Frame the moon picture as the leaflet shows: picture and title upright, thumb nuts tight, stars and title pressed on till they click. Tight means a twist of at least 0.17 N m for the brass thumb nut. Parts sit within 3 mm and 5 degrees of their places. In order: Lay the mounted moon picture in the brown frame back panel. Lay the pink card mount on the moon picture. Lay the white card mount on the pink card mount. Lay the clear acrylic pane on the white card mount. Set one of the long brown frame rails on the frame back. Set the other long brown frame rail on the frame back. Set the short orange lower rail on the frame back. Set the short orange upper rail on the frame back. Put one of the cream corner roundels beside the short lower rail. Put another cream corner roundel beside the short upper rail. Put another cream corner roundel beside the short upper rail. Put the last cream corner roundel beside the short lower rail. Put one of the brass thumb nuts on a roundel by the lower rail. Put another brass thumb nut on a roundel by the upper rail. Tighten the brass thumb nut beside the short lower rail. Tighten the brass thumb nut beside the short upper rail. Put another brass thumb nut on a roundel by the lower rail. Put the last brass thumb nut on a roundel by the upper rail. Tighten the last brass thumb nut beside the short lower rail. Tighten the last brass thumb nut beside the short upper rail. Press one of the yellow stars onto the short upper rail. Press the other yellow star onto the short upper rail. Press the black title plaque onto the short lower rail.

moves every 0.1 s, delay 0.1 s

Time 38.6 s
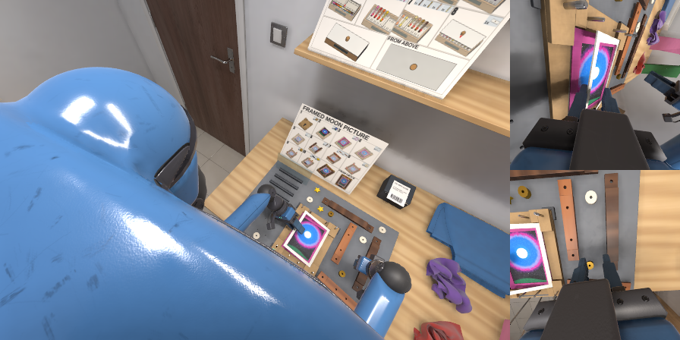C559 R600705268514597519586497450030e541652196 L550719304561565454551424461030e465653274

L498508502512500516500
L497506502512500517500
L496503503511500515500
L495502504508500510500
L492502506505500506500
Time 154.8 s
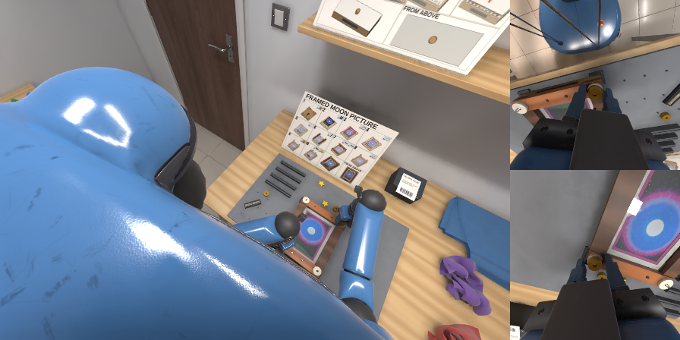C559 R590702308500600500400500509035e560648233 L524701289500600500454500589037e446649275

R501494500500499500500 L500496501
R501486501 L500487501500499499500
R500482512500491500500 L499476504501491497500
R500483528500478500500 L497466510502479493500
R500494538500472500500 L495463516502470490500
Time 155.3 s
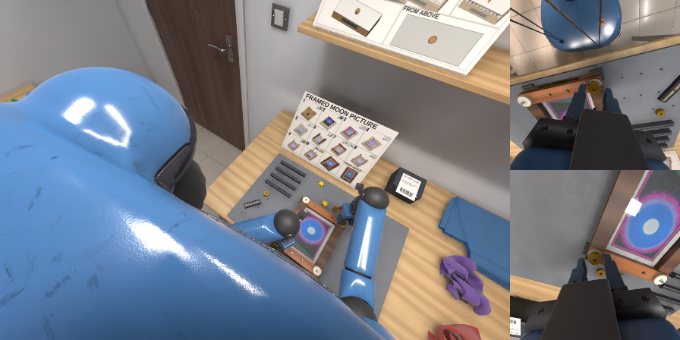C559 R591697310500600500400500503035e561647236 L524695290502600500449501586034e445649275

R500511537500472500500 L494466519502465490500
R500521528500478500500 L494475520501462491500
R500521516500487500500 L494487519500461493500
R500515507501494500500 L493495519499461494500
R500506502501498500500 L492498519499462494500
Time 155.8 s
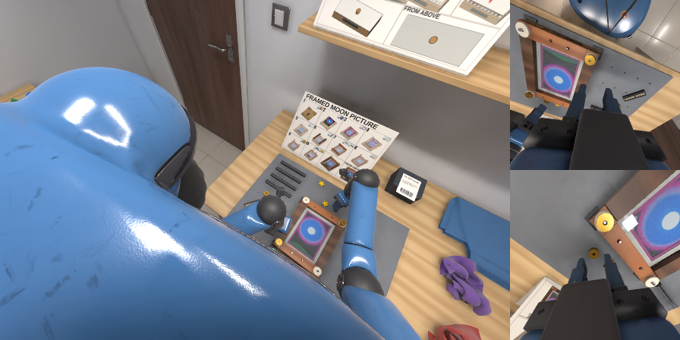C559 R591702325500600499408500461035e565640250 L521680299516598509408511537034e440647269

L491500519498462493500
L492500519497462492500
L492500520497462492500
L492500520497462492500
L492501519496462492500
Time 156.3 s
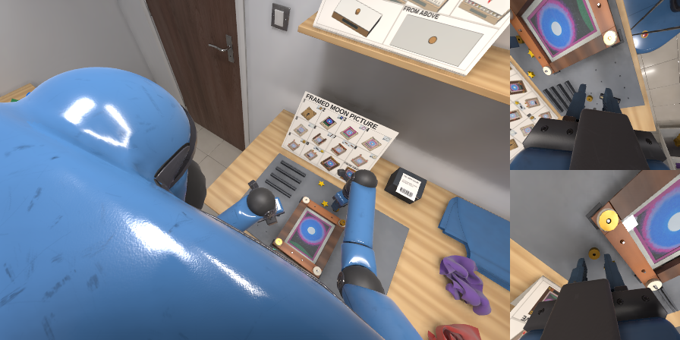C559 R591703326500600500408500460035e565640251 L517680310520596517409525466034e439645261

L491504518496462492500
L491509518495463494500
L491515517493465496500
L493515515493470497500
L495511510494478498500
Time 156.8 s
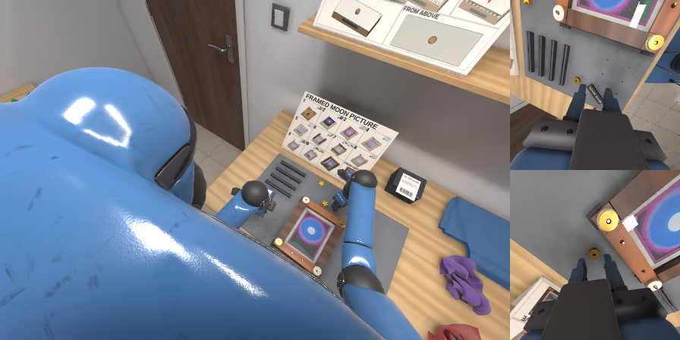C559 R591703327500600500408500460035e565640251 L512684321517596521458527414034e444646256

L497506505496487499500
L498503502
hold
hold
hold
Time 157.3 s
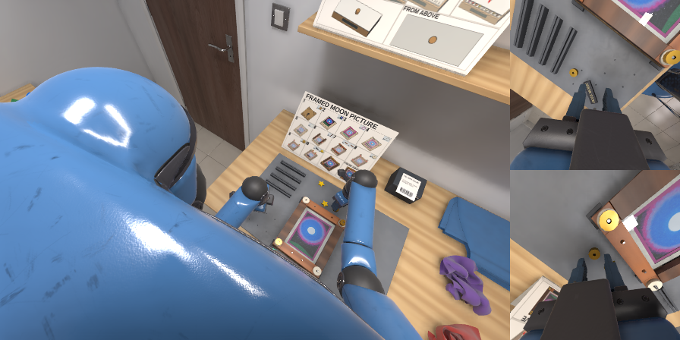C559 R591704326500600500408500460035e565640251 L510688324515597519479522405034e448647256

R501505499500500500508
R501511498
R501514498
R500515499
R500514500
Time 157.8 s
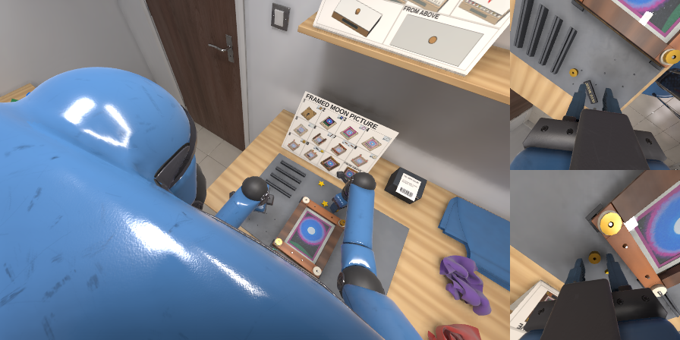C559 R591708326500600500408500460043e565640251 L510688324515597519478522405034e447647256

R500510500
R500505500
hold
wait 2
R500500500500500500475 L500499500500500500508
hold
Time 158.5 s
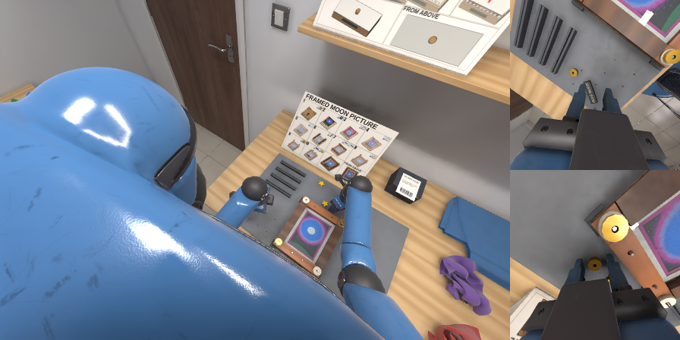C559 R591712326500600500408500460043e565639251 L510688324515597519478522405034e447647256

R500499500
hold
hold
hold
R500495499 L500501501499496500500
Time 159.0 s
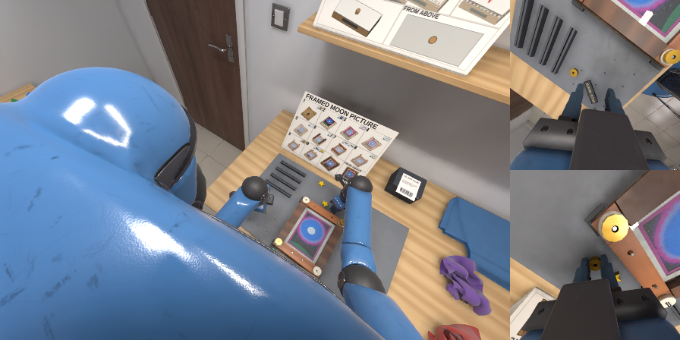C559 R591712326500600500408500460023e565639251 L510687324515597519478522405042e448647256

R500486499500499500500 L501502504498489499500
R497476495501490499500 L502504509495480498500
R493469487503476498500 L502507513493471498500
R490465481504466497500 L503508516492464498500
R489465479504461496500 L503507517492462498500
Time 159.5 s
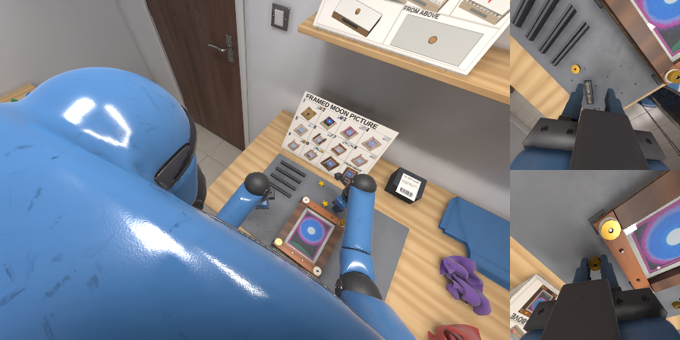C559 R590703323502600503417503444023e563643245 L511689327512598516507515401042e452649259

R488469478503460496500 L503507517492461498500
R487476477502460496500 L503508517492460499500
R487484477501459496500 L503508517493461500500
R487492477500459496500 L503508517494461500500
R487498477499460496500 L503512516494461501500
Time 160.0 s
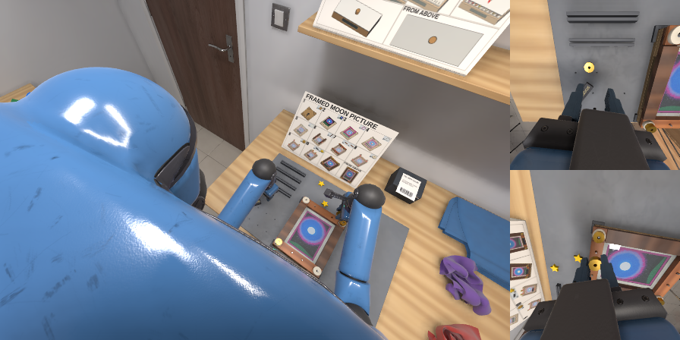C559 R583688311504599511478512403023e557649231 L513694337505600508573501432042e463652269

R487500477498460496500 L503518516495462502500
R488500477498460495500 L503519513496468502500
R488500477498460495500 L502515510497477501500
R487500476499460496500 L501509506499486500500
R487500476499460496500 L500503502500494500500
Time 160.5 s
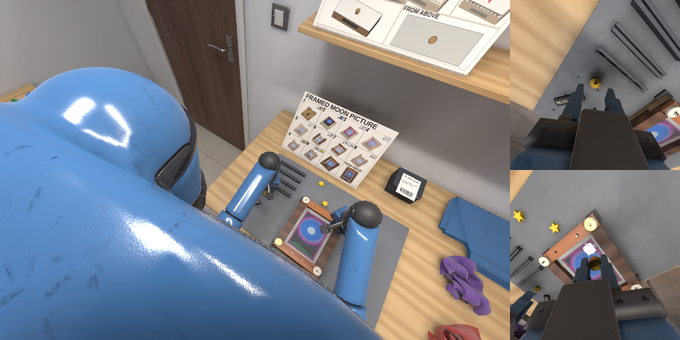C559 R576687298504599512552508415023e553652218 L514703344500600500599500488042e470653278

R487499476499459495500
R488499477498460495500
R488500477498460496500
R487501477498460496500
R487502477498460496500
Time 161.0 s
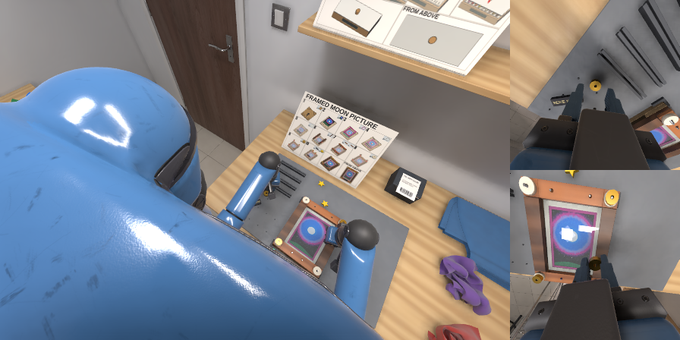C559 R569687285503599512597500475023e549653205 L514703345500600500600500493042e470653279

R488503477498460497500
R487506476497460498500
R487510476495460498500
R488512476494461498500
R488513476494462499500
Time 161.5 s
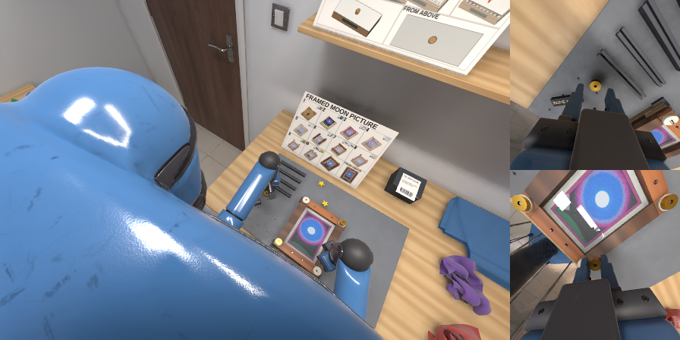C559 R562690272501600508587496550023e547652192 L514703345500600500600500493042e470653279

R490514481495469500500
R495515489497482500500
R498512495498492500500
R499506498
hold
